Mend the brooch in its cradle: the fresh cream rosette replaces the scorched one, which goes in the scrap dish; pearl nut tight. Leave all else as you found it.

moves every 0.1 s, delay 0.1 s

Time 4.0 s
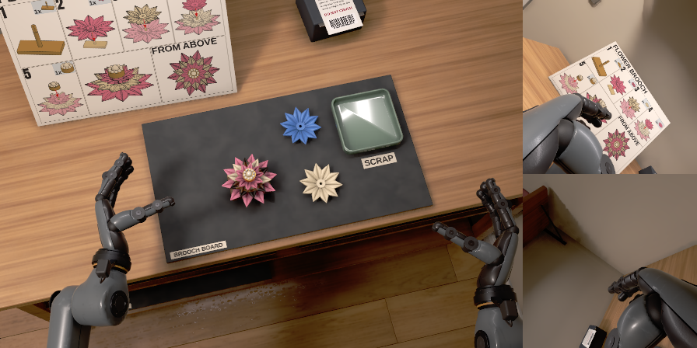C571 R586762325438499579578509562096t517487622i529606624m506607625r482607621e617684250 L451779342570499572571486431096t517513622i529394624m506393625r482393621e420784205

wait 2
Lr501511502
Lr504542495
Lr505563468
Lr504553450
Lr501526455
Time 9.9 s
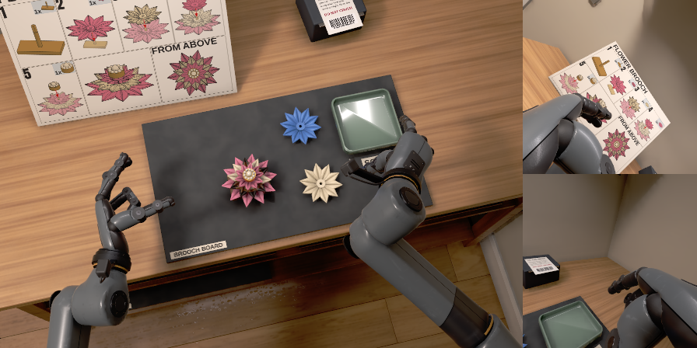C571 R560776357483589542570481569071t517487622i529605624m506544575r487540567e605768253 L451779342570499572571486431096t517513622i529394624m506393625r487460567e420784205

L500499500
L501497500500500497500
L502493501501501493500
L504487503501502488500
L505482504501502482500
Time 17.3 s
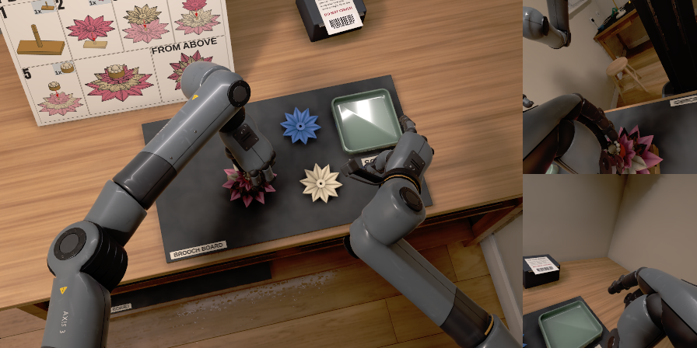C571 R560776357483589542570481569071t517487622i529605624m506544575r487540567e605768253 L496799354503600497429504570017t517469623i525436624m506436623r487460565e439741299

Lt500495499m500502500r500500497
L500500500500497500500t500494498i500505499
L500500500500484500500t501492498m500503499r500500497
L500500499500469500500
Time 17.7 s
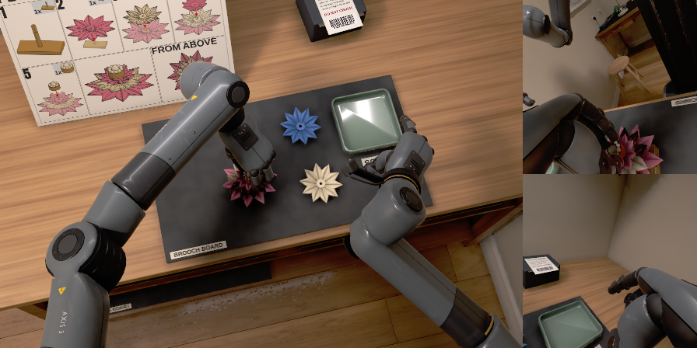C571 R560776357483589542570481569071t517487622i529605624m506544575r487540567e605768253 L496799354503600497425504566016t517469623i525436624m506437624r487460562e438741299

L499501499500457500500t501491498i500505499m500503499r500500497
L499501499500449499500t502490498i500506499m500504499r500499497
L500501499500447499500t502489497e454517471
L500502499500450499500i499507498m500504498
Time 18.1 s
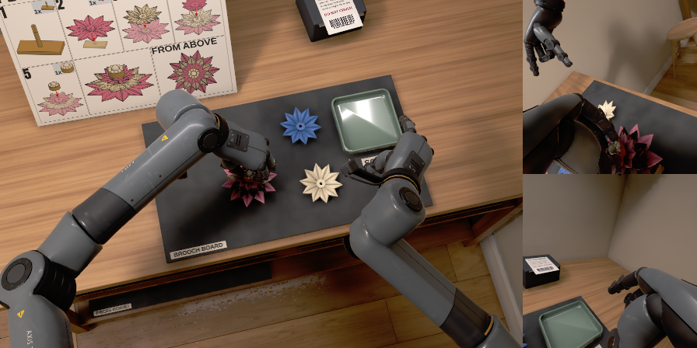C571 R560776357483589542570481569071t517487622i529605624m506544575r487540567e605768253 L496799354503600500400503505015t517468623i525436624m506438624r487459558e419750290

L501502499500450499500r500499499
L502502499500451499500
L502502499500449500500e507532478
L502502500500448500500
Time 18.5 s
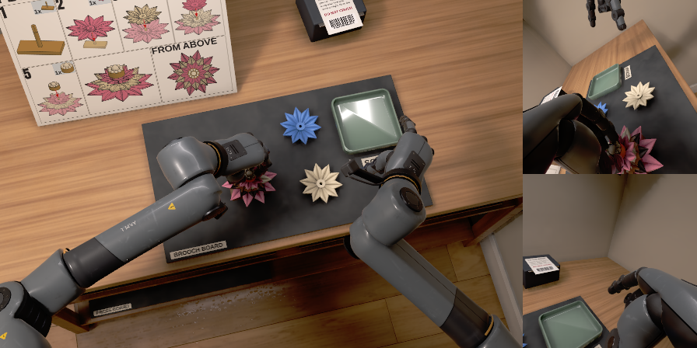C571 R560776357483589542570481569071t517487622i529605624m506544575r487540567e605768253 L496799354503600502424504435015t517468623i525437624m506438623r487458557e408757280

L502502500500446500500
L502502500500445501500
L502501501500445501500
L502502501500446501500e548505511
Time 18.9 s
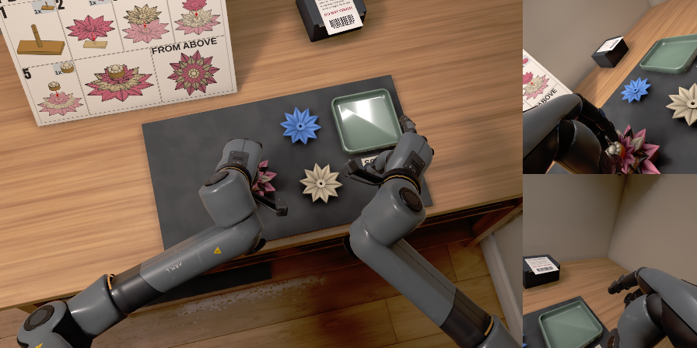C571 R560776357483589542570481569071t517487622i529605624m506544575r487540567e605768253 L496799354501600504496504400015t517469623i525437624m506438623r487458557e421770274

L502502501500450501500e543494516
L501501501500456501500t502490497r500499500
L501501500500471501500t501495499i500503500m500502500
L500501500500487501500t501500500i500499500m500499500r500501500
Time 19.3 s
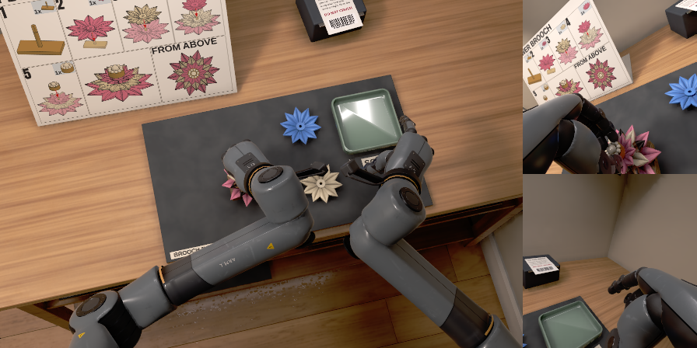C571 R560776357483589542570481569071t517487622i529605624m506544575r487540567e605768253 L497799354498600504562504421015t516469623i525437624m506438623r486458557e441771278

Lt500501500r500501500
L500501500t500502500i500498500m500498500
L500500500t500502500i500498500m500497500
Lt500503500i500496500m500496500
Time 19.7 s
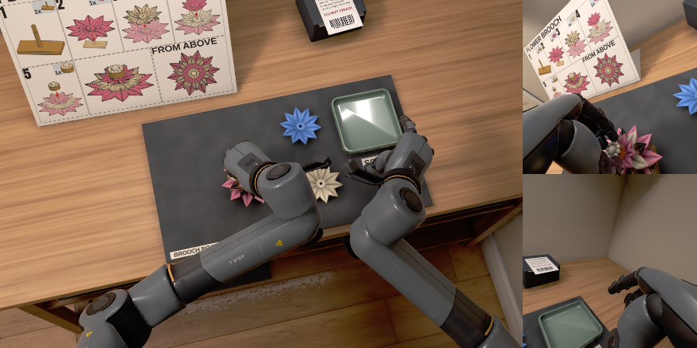C571 R560776357483589542570481569071t517487622i529605624m506544575r487540567e605768253 L497799354498600504566504425019t516471623i525435624m506436623r487458557e445771279

Lt500504500
hold
L500499500t500503500i500498500m500498501r500501505
Li500498500m500497501
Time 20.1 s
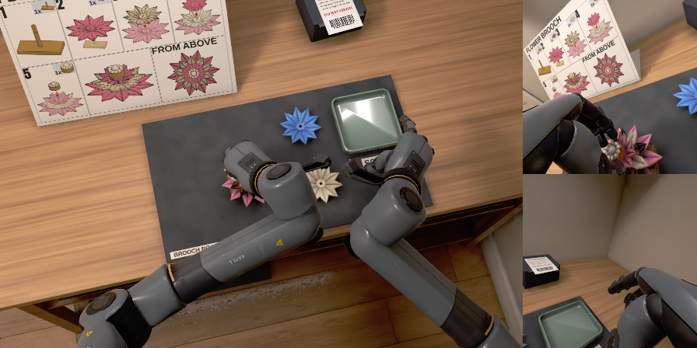C571 R560776357483589542570481569071t517487622i529605624m506544575r487540567e605768253 L497799354497600504566504425026t516475623i525432624m506433623r487458557e444771279

Lm500497501r500501505
L500500500500510500500t501501501r500501506
L499500499500526500500t501501501e470501499
L498500499500540500500i500499500
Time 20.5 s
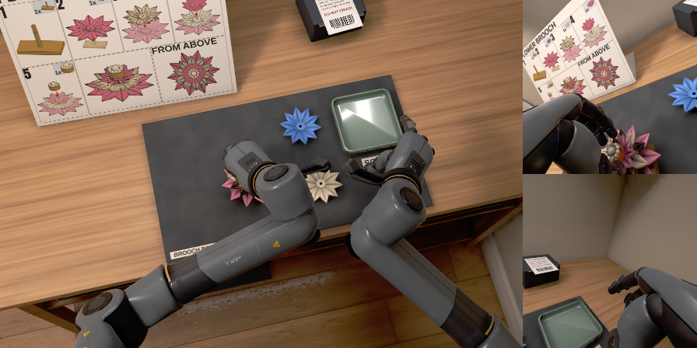C571 R560776357483589542570481569071t517487622i529605624m506544575r487540567e605768253 L497799354498600504557504418030t516476623i526430624m506430624r487460564e443771279

L498500500500549500500
L498500499500553499500e447489493
L499500499500554499500
L500499500500554499500
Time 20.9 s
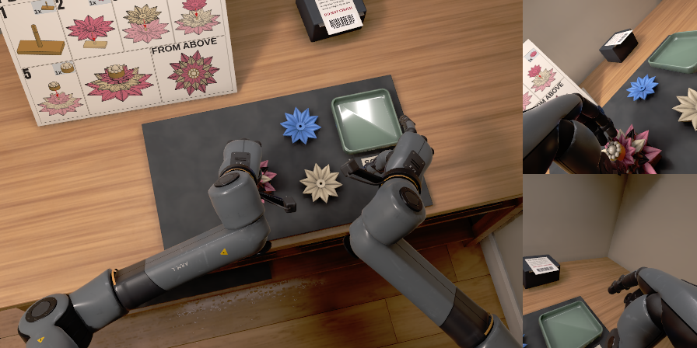C571 R560776357483589542570481569071t517487622i529605624m506544575r487540567e605768253 L496799354500600504486504401031t517477624i526429624m506430624r487460566e422768277

L499499500500555498500
L499499501500553498500
L498499502500549499500
L499498502500547499500
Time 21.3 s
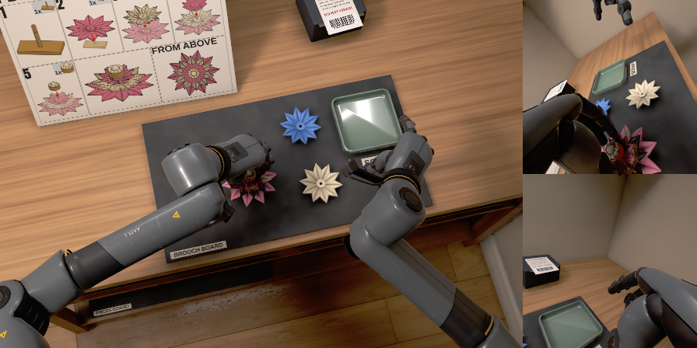C571 R560776357483589542570481569071t517487622i529605624m506544575r487540567e605768253 L496800353502600502419503442031t517477624i526429624m506430624r487460566e408756280

L500497502500547499500
L500497502500547499500
L501498501499550499500
L501498500499552499500
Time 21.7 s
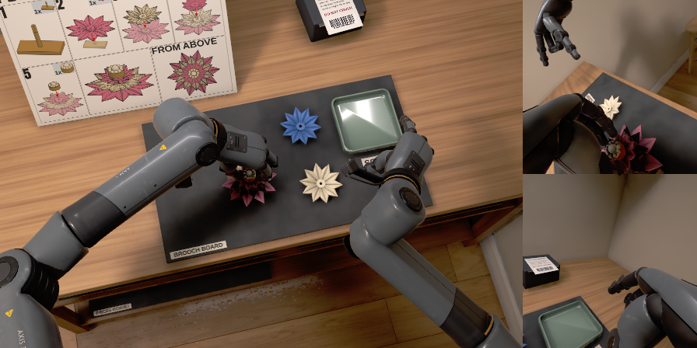C571 R560776357483589542570481569071t517487622i529605624m506544575r487540567e605768253 L496799354503600500401503510031t517477624i526429624m506430624r487460566e413746290

L502498500499548499500
L502498500500539500500t500496500i500502501m500502501
L501500499500522500500t500494500i500504501m500504501
L499501499t500494500i500505500m500504500
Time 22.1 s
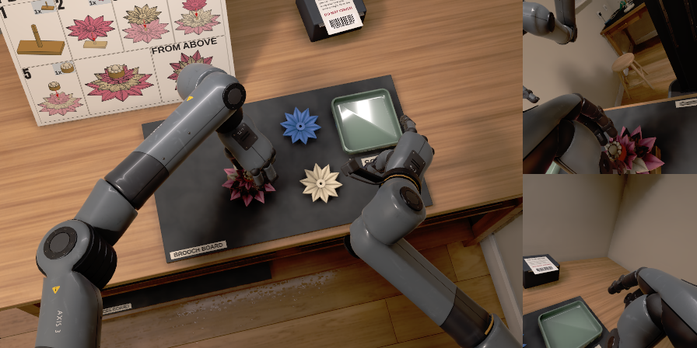C571 R560776357483589542570481569071t517487622i529605624m506544575r487540567e605768253 L497799354504600498427505568029t517475624i526430625m506431625r487460566e435740299

L498501499500501501500t500496500i499506500m500505500
Lt500497499i500502499m500501499
L501500500t500492498i500505499m500504499r500499498
Lt501489497i500505498m500505498r500500497
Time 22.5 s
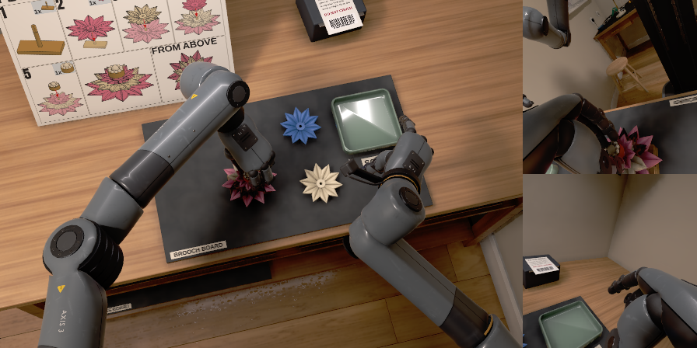C571 R560776357483589542570481569071t517487622i529605624m506544575r487540567e605768253 L496799354503600497429504570020t517471624i525435625m506435624r487460566e438739300

hold
L500500500500497500500i500505499r500500497
L500500500500484500500r500500497
L500501500500469500500
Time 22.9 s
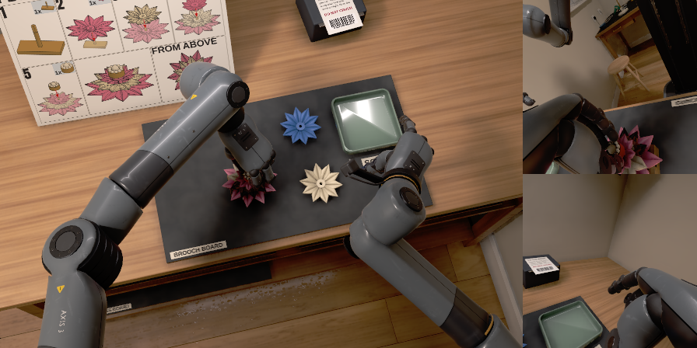C571 R560776357483589542570481569071t517487622i529605624m506544575r487540567e605768253 L496799354503600498425504566016t517469623i525436624m506437624r487460562e437739299

L500501499500457500500r500500497e448515481
L499501499500449500500
L499501499500448499500
L501502499500450499500t501496499i500503499m500501500r500499498e467518472
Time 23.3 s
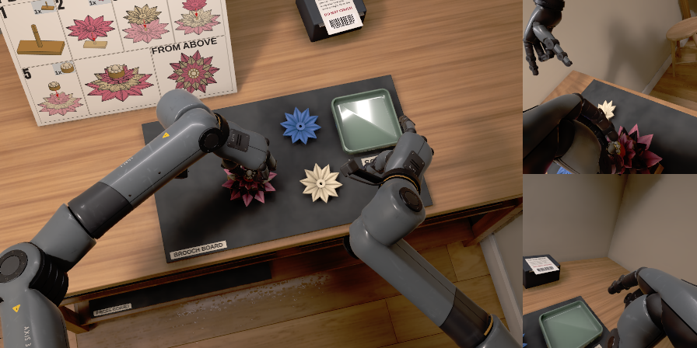C571 R560776357483589542570481569071t517487622i529605624m506544575r487540567e605768253 L496799354503600500400503505016t517468623i525436625m506437624r487460559e417745292

L501502499500452499500e481525473
L501502499500452499500r500499500
L501501499500451499500
L502501500501449500500
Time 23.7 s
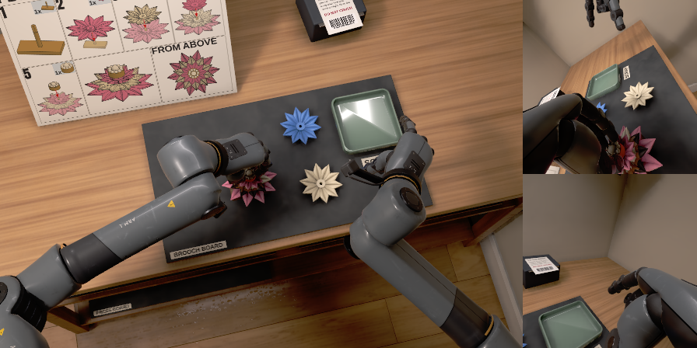C571 R560776357483589542570481569071t517487622i529605624m506544575r487540567e605768253 L496799353503600502423503436017t517469623i525436624m506437624r487459558e407754281

L502501500501446501500t500495499r500500502
L501501500500444501500
L501501501500445501500
L501501501500446501500e551512507
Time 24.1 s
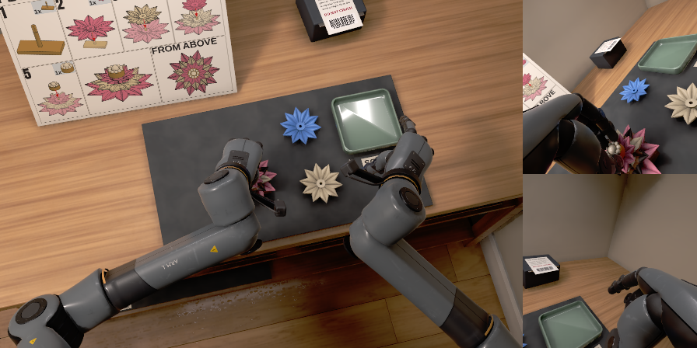C571 R560776357483589542570481569071t517487622i529605624m506544575r487540567e605768253 L497799354501600503494503400016t516469623i525436624m506437624r487459560e419767277

L500501501500449501500m500502499e549502511
L500501501500455502500t501494499
L500500500500469502500t501497500i500501500m500501500
L500500500500486501500t500499500i500499500m500500501
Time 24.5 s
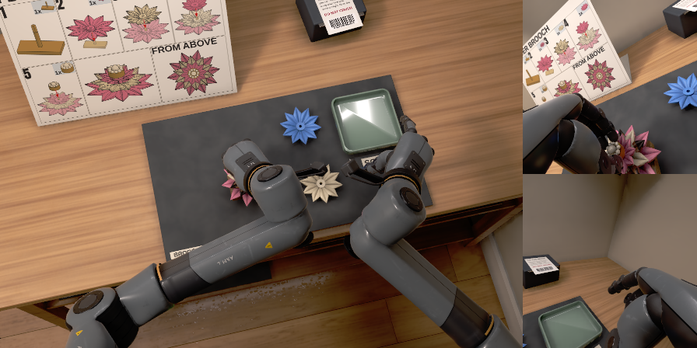C571 R560776357483589542570481569071t517487622i529605624m506544575r487540567e605768253 L497799354498600503561503421016t516469623i525436624m506437624r487459560e439770279

Lt500501500m500499500
L499500500t500502500i500498500m500498500
L499500500500509501500t500502500i500498500m500497500
L500500500501524501500t500503500i500497500m500496500e472500499
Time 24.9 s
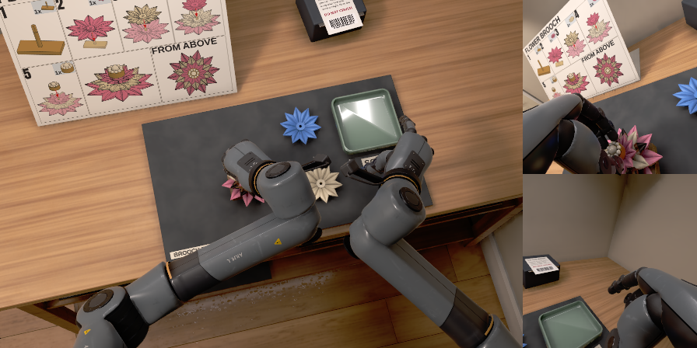C571 R560776357483589542570481569071t517487622i529605624m506544575r487540567e605768253 L497799354498600503564504424020t516471624i525435624m506435624r487459560e444770280

L500500499501537500500t500506500i500496500m500495500r500501502
L498500499500548499500r500501504
L498500499499553499500t501504500i500497500r500501505e447489493
L499500499500554499500t501501500r500500504
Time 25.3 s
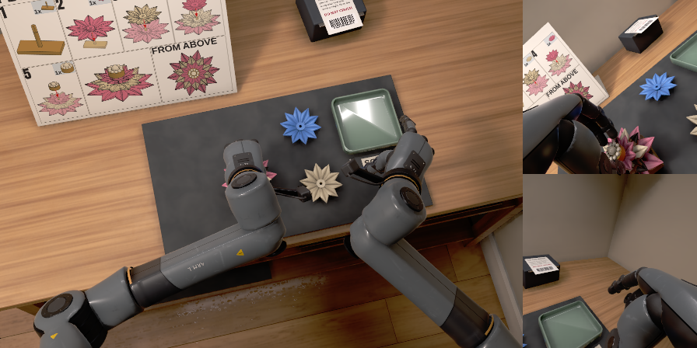C571 R560776357483589542570481569071t517487622i529605624m506544575r487540567e605768253 L496799354499600504509504400030t516477624i526431624m506430624r487460563e427769278

L500499499500555499500
L500499500500555499500
L499499501500552498500r500500501
L498499501500550498500
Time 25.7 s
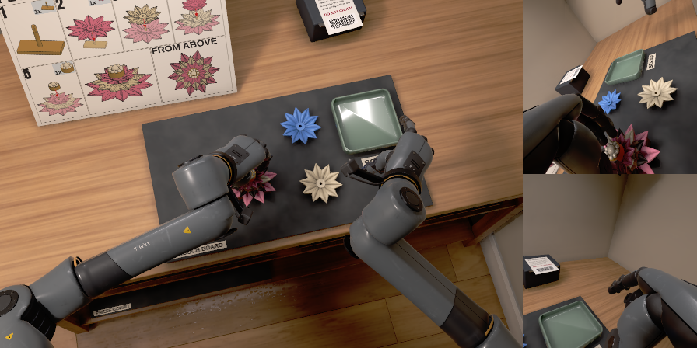C571 R560776357483589542570481569071t517487622i529605624m506544575r487540567e605768253 L496799353501600503433503426031t517477624i526429624m506430625r487460566e410759279

L499498502500548499500
L500498502500547499500
L501498501500548499500
L501498500499551499500
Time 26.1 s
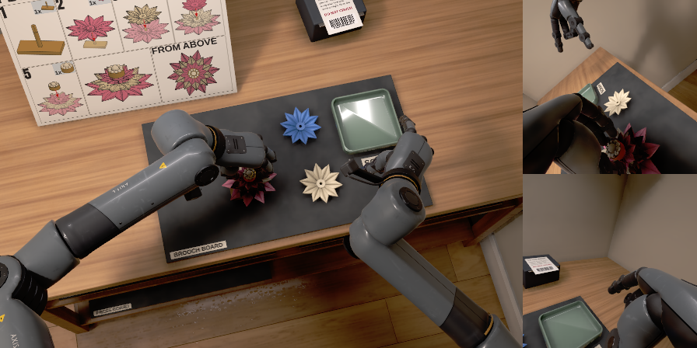C571 R560776357483589542570481569071t517487622i529605624m506544575r487540567e605768253 L496799354503600501401503490031t517477624i526429624m506430625r487460567e409747287

L502498500499552499500
L502498500499548499500
L502498499499540500500t500497500i500501500m500502500
L501499499500524500500t500494500i500504500m500505500
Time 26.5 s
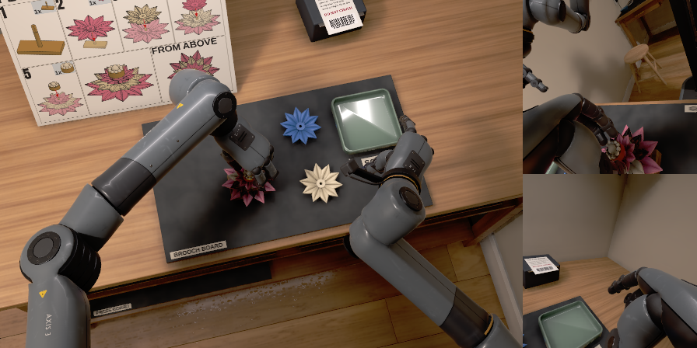C571 R560776357483589542570481569071t517487622i529605624m506544575r487540567e605768253 L496799354504600498420505559031t517477624i526429624m506430625r487460567e429741298

L500501499
L499501499500502501500t500495500i500504500m500505500
Li500504500
Lt500499499i500499500m500501500
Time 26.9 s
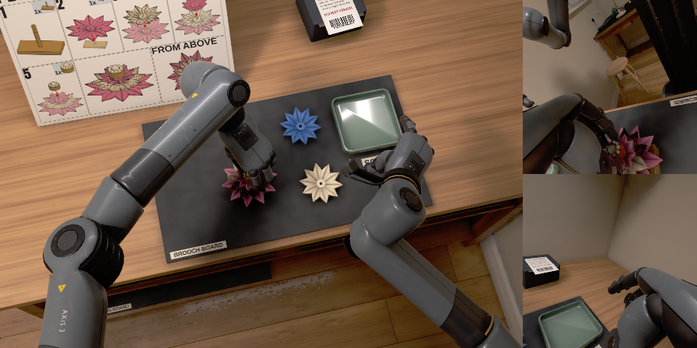C571 R560776357483589542570481569071t517487622i529605624m506544575r487540567e605768253 L496799354503600497429504570020t517471624i525434624m506435625r487460567e438739300

Lt500496499i500501500m500502499r500500499
Lt501491497i500502499m500503498r500500497
Lt500493499
Lt500495499m500502500r500500497
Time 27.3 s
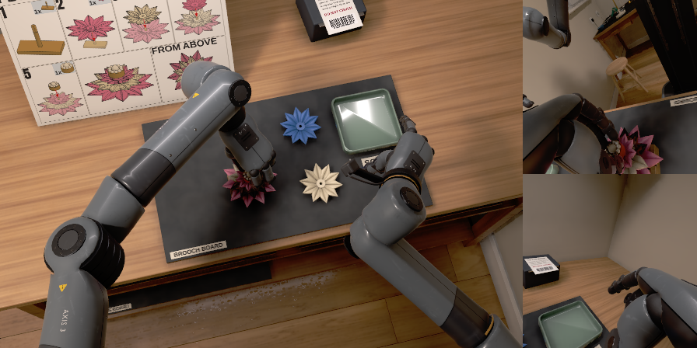C571 R560776357483589542570481569071t517487622i529605624m506544575r487540567e605768253 L496799354503600497429504570017t517469623i525434624m506437624r487460565e438739300

Lt500495499m500502500r500500497
L500500500500493500500
L500501500500478500500t501494499i500503500m500503499r500500497
L499501499500463500500r500500497e452514486
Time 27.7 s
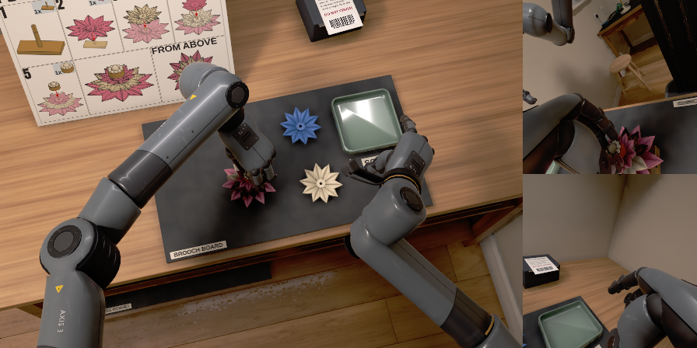C571 R560776357483589542570481569071t517487622i529605624m506544575r487540567e605768253 L496799354503600498423504564017t517469623i525435624m506437624r487460561e437739299

L499501499500452500500t501492498i500504499m500503499
L499501499500448499500t501491498m500503499r500499497
L500501499500450499500
L501502499500453499500i500505499m500504499e472518475
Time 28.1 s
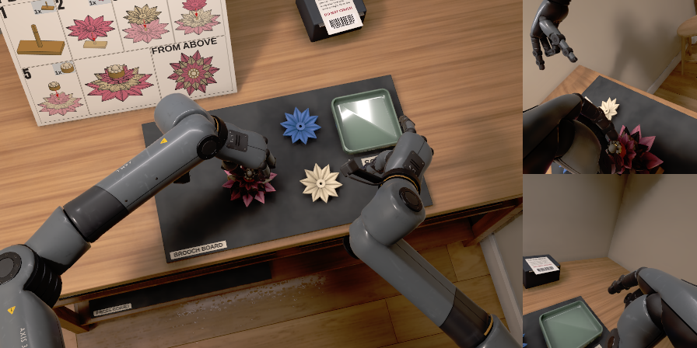C571 R560776357483589542570481569071t517487622i529605624m506544575r487540567e605768253 L496799354503600500400503497016t517468623i525435624m506437624r487459558e415745291

L501502499500453499500r500499499
L502501499500453499500e495528478
L502502499500450500500
L502502500500447500500t501493498i500503499m500502499r500499500
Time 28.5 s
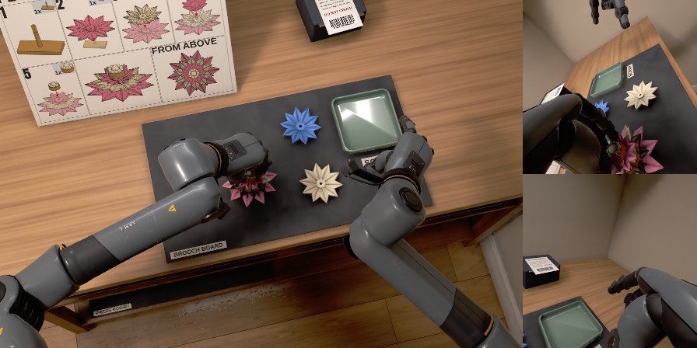C571 R560776357483589542570481569071t517487622i529605624m506544575r487540567e605768253 L496799353503600502427503432015t516468623i525435624m506438624r487458557e407753281

L502501500501446500500t501495499i500502500m500501500
L502501501501446501500i500501500r500500501
L502501502500444501500t502495499
L502501501500445501500t502496499m500501500r500501502e552508510
